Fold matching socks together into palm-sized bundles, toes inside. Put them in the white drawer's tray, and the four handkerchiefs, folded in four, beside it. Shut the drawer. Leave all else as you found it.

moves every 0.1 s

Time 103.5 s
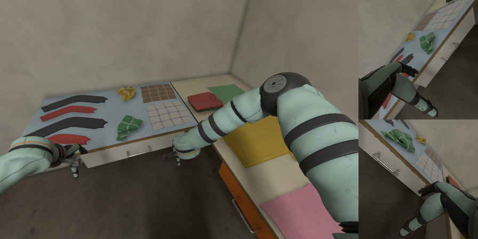C540 R501636351500600500481500598081t513490603i518589604m503590605e554537315 L414617328500600500519500402081t513510603i518411604m503410605e375581244 E488532

R501499499 L501498499
E510504
E535516
R501498499 E567530
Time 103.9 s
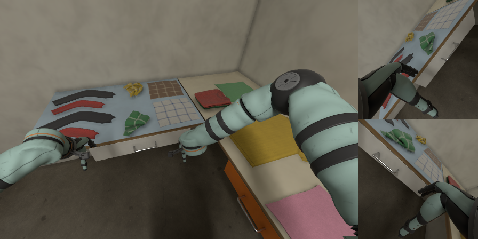C542 R511635351500600500489500599081t513490603i518589604m503590605e561536310 L422617334500600500511500401081t513510603i518411604m503410605e377580254 E493534

E595543
E609548
E603546
E579535
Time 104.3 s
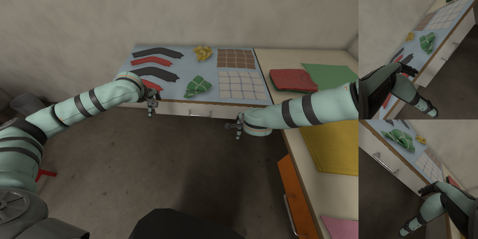C553 R562631336500600500533500595081t513490603i518589604m503590605e590532278 L475613359500600500468500405081t513510603i518411604m503410605e400577306 E519545

hold
hold
hold
hold
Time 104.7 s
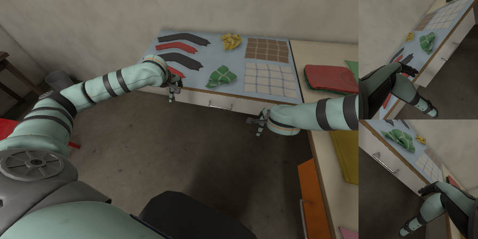C555 R573631329500600500543500590081t513490603i518589604m503590605e595532269 L489612362500600500458500409081t513510603i518411604m503410605e409576317 E525548

hold
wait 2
R500495497 L498497497500504500500
R500490496t500507502i500496501m500498500 L495494494500508500500t500493502i500504501m500502500
R500483493t500502501i500498501 L491490490501510500500t500498501i500502501
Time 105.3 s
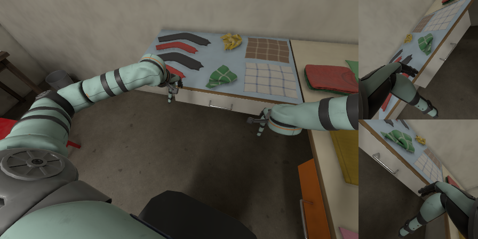C555 R573629329500600500543500590081t513490604i518588605m503589605e595530268 L488611361500600500452500412081t513510604i518412605m503411605e406575316 E525548

R499477490t500505501i500495501m500495500 L488488487500512500500t500495501i500505501m500505500
R499473488t500505500i500494500m500495500 L485486485500514500500t500495500i500506500m500505500
R500469488t500504500i500495500m500493500 L483485483500515500500t500496500i500505500m500507500
R499467487i500496500 L482483481500516500500i500504500
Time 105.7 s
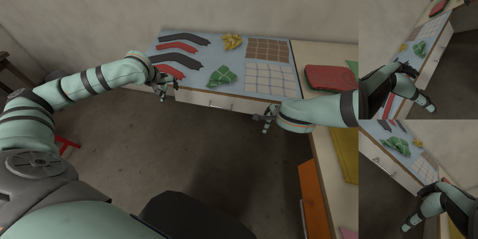C555 R573617325500600500543500590074t512496604i518581605m503584605e597520263 L482606355500600501435501424074t513504604i518419605m503416605e397568311 E525548

R499466486t500504500i500495500m500495500 L481482481500516500500t500496500i500505500m500505500
R499466486t500508500m500495500 L481483481499516500500t500492500i500505500m500505500
R500468487t500508499i500496500m500495500 L482484482499515501500t500492499i500504500m500505500
R500472488t500507499i500496500m500495500 L484485484499514501500t500493499i500505500m500505500
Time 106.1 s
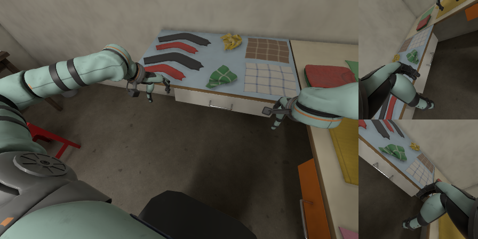C555 R572603319500600500543500590061t513503605i518576605m503577605e599509256 L474599347500600501419500442061t513497605i518424605m503423605e387556304 E525548

R500476490i500495500m500495500 L486487486499513500500t500497500i500505500m500505500
R500482493t500504500m500495500 L490491490499511500500t500496500i500505500m500505500
R500488495t500504500i500496500m500495500 L494494493500509500500t500496500i500505500m500505500
R500494497i500496500m500495500 L498496496500505500500i500504500m500505500
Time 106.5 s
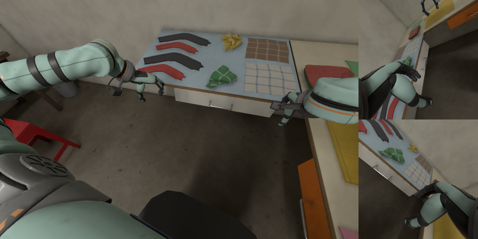C555 R572595316500600500543500590050t513509604i518571605m504572605e599503251 L469595343500600501410500457050t513492605i518430605m503428605e383548300 E525548

Rt500506500i500496500m500498500 Lt500496500i500503500m500502500
Rt501514498i500491499m500496499 L500498499t500487498i500509499m500505499
Rt500501500i500499500m500499500 Lt500498500i500502500m500501500
Rt500497500m500499500 Lt500502500i500499500m500501500
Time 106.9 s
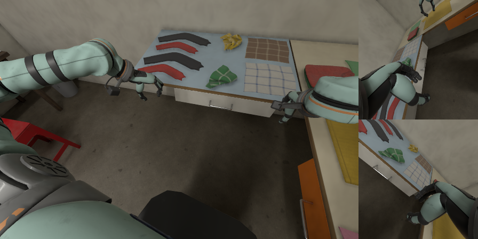C555 R572595316500600500543500590035t513518604i518564605m504568605e599503251 L469595343500600500409500458036t513483604i518437605m504433605e383548299 E525548

hold
R501498498 L500497498
R501497498 L500497497
hold
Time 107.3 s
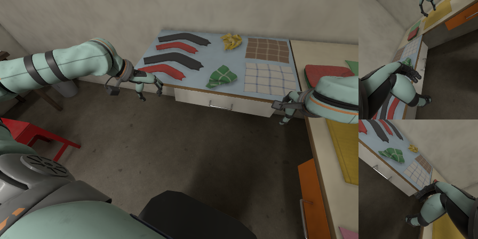C555 R572595316500600500543500590044t513512604i518568605m504568605e599503250 L469595342500600500409500458043t513489604i518433605m504432605e383547299 E525548

hold
hold
R499499498500500501500
R496501496499502504500
R491505494498504509500
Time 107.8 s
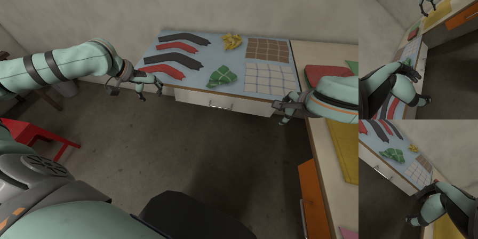C555 R571595315497600499544502590044t513512604i518568605m504568605e600503250 L469595342500600500409500458044t513489604i518433605m504432605e383547299 E525548

R485508491496506514500e505509502
R478509489494508519500e506510502
R472508487493511524500
R467506486491514528500
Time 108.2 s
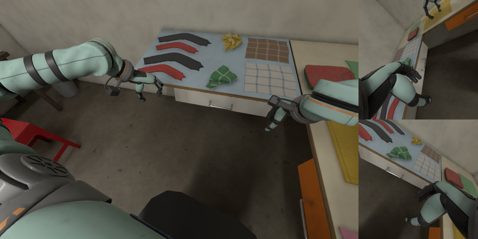C555 R561599311469595493552522583044t513512604i518568605m504568605e603508251 L469595342500600500409500458044t513489604i518433605m504432605e383547299 E525548

R463502486490517533500
R460496488488520537500e517524496
R459488491486523541500e517527495
R462479495485526544500e519529491
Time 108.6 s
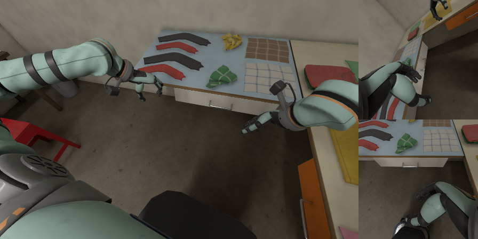C555 R541597307423564496550564559044t513511604i518568605m504568605e610518249 L469595342500600500409500458044t513489604i518433605m504432605e383547299 E525548

R469470501483529547500e521532487
R478462507481532549500e521534484
R491457514480534550500e520533481
R507456520478536551500e519535478
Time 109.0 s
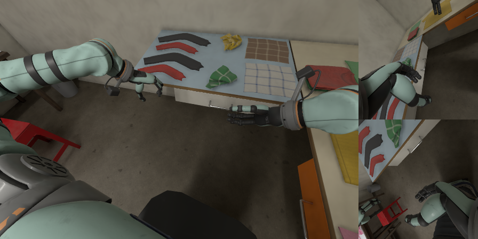C555 R531580312405501531508598520044t513511604i518568605m504568605e618531243 L469595342500600500409500458044t513489604i518433605m504432605e383548299 E525548

R524458524476538552500e518537475
R541463525475539552500e517535470
R555473523474539551500
R566483518473539551500
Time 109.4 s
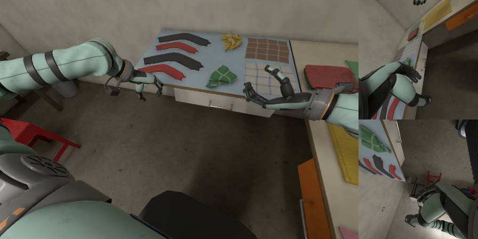C555 R549563325456466583439579500044t513511604i518568605m504568605e625543231 L469595342500600500409500458044t513489604i518433605m504432605e383547299 E525548

R572496511472539550500e509526467
R574507502472538548500e507522466
R573517492472536546500e505518465 L500498499
R567524483473535544500e503513466
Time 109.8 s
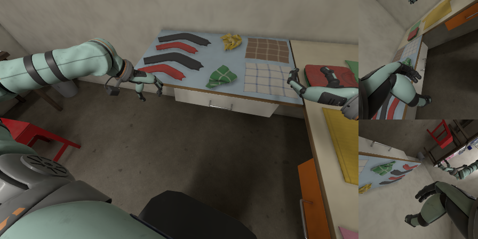C555 R583567327525501597406523524044t513511604i518568605m504568605e628551215 L469595342500600500409500458044t513489604i518433605m504432605e383547299 E525548

R558528475473533542500e502508467
R548529468474531539500e500507470
R537529463474528536500e499504472
R527527460475525533500e498499475
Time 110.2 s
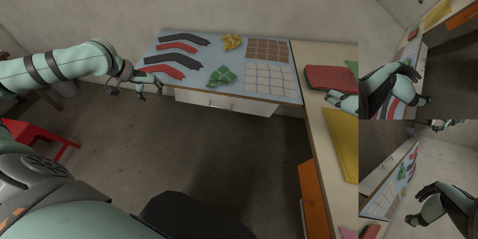C555 R605582313546559566424488564044t513511604i518568605m504568605e628553201 L469595343500600500409500458044t513489604i518433605m504432605e382547300 E525548

R517523459477522530500e498495476
R509519460479520528500e497495481
R503514463480518525500e497496484
R499510466481515522500e498494485
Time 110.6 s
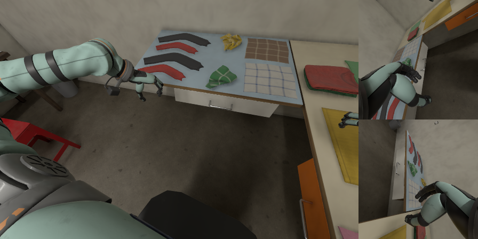C555 R609593295528591530454486588044t513511604i518568605m504568605e627551191 L469595343500600500409500458044t513489604i518433605m504432605e383548300 E525548

R495507469484512519500e497494490
R493504474486509516500e498495492
R494500478488507512500e499496492
R494500483491506510500e499498495 Le501504501
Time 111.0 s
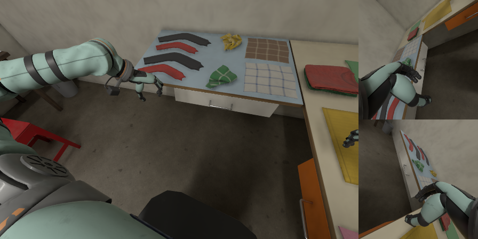C555 R606594282507600507470496595044t513511604i518568605m504568605e626547186 L469594342500600500409500458044t513489604i518433605m504432605e382547299 E525548

R496498488493504507500e499497498
R497498492496502504500e500498498
Re500501500
hold
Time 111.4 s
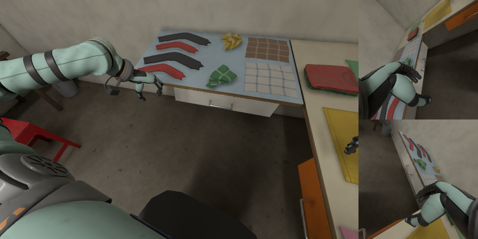C555 R604595279500600500474500597044t513511604i518568605m504568605e625546185 L469594342500600500409500458044t513489604i518433605m504432605e383548300 E525548

hold
hold
hold
R500503499e501501502 L499502499e501501501
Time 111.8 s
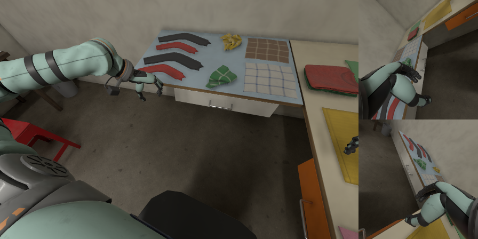C555 R604595279500600500474500597044t513511604i518568605m504568605e625547185 L469595343500600500409500458044t513489604i518433605m504432605e383548300 E525548

R500511499499500500500e501502503 L499510499e501501502
R500518499e501505504 L500518500499501500500e502504503
R500523500e501507504 L500524501e503505504
R500523500500500501500e501507504 L500524500500500500500e503505503
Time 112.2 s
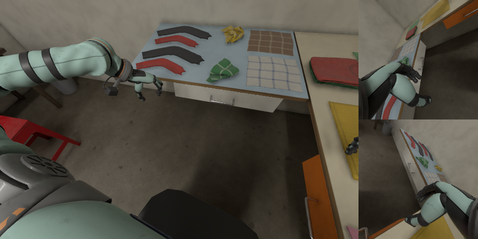C557 R603596276500600499474501597044t513511604i518568605m504568605e624541184 L467596340500600499409499458044t513489604i518433605m504432605e382542297 E525548

R500517499e500504503 L499517499e503503502
R500514498e499501503 L498513498e503500501
R499515498e499503504 L499515497e503507502
R498514499e497496507 L501515498e509491503
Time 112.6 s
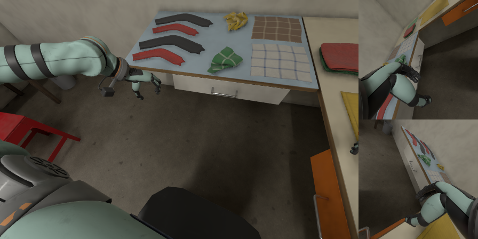C559 R601596272499600499474501597044t513511604i518568605m504568605e622533181 L465595335500600499409499458044t513489604i518433605m504432605e380534293 E525548

R499515499e491475514 L500515500e521466503
R500515499e487471517 L499515500e523469501
R500514498e488486513 L499514499e517488499
R500510498e489498506 L498510498e511499495
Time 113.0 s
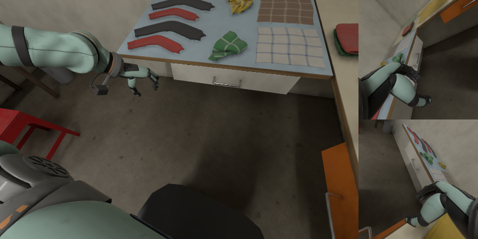C561 R598592267499600499473501596044t513511604i518568605m504568605e615512182 L462591329500600499410499457044t513489604i518433605m504432605e386512287 E525548

R499502498501500499500e493502500 L498503498501500500500e504503494
L499497498e499504497
R500497497
hold
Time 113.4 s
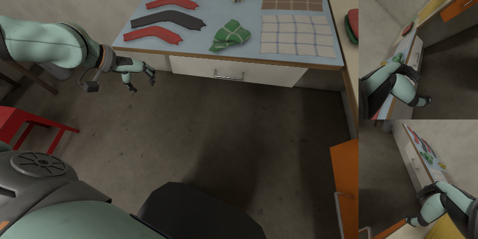C562 R596587264501600500473500596044t513511604i518568605m504568605e611507179 L460586326500600501410500457044t513489604i518433605m504432605e386506281 E525548

hold
hold
B502502500
B507506502
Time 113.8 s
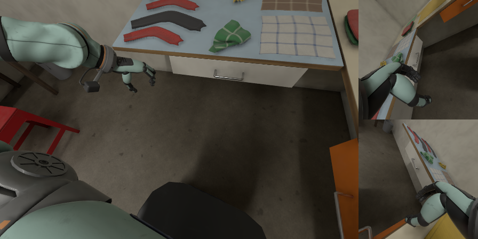C562 R597587264500600500473500596044t513511604i518568605m504568605e611507179 L460587326499600500410500457044t513489604i518433605m504432605e385507282 E525548

B513511503
B518517504
B524523506
B529528507
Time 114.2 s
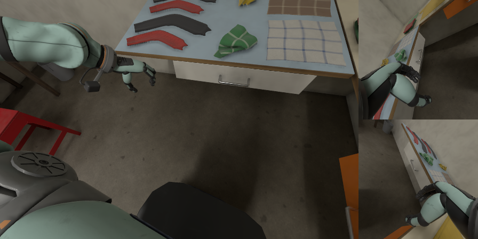C562 R597588265500600500473500596044t513511604i518568605m504568605e611508180 L460587327499600500410500457044t513489604i518433605m504432605e385508283 E525548

B534532508
B538535509
B541539510
B545542511
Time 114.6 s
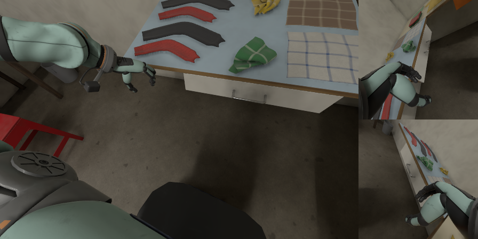C562 R597588265500600500473500596044t513511604i518568605m504568605e611508180 L460587326499600500410500457044t513489604i518433605m504432605e385507282 E525548

B548545512
B549547512
B550548512
B550547512
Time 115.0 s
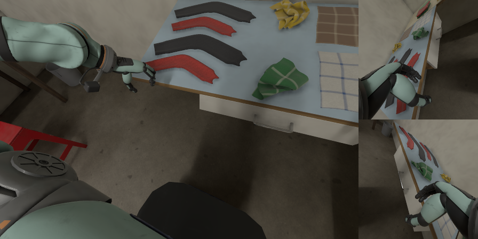C562 R597587264500600500473500596044t513511604i518568605m504568605e611507179 L460587326500600500410500457044t513489604i518433605m504432605e386507281 E525548

B550547512
B550547512
B548545512
B545542511
